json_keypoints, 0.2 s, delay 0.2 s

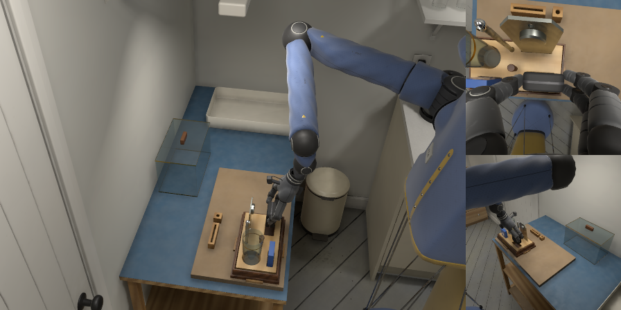R 615 -61 156, 34 0 -94, 3 -100 1, 70, tips 0 -47 176, 15 46 178, -15 46 178. Base. Camera 577 1145 1463, 12 -75 -66, -99 -17 2
{"arm": {"points": [574.2, -61.5, 268.3, 614.3, -16.1, 155.3, 616.6, -106.4, 155.9], "thumb": [0.0, -46.8, 176.0], "index": [15.2, 46.0, 177.7], "middle": [-15.2, 46.1, 178.1]}, "base": [0.0, 0.0, 0.000]}

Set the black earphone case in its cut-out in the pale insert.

{"arm": {"points": [572.7, -53.4, 253.2, 613.0, -15.2, 140.3, 615.0, -90.6, 140.8], "thumb": [0.0, -30.3, 173.1], "index": [15.2, 33.2, 175.9], "middle": [-15.2, 33.1, 176.2]}, "base": [0.0, 0.1, 0.000]}
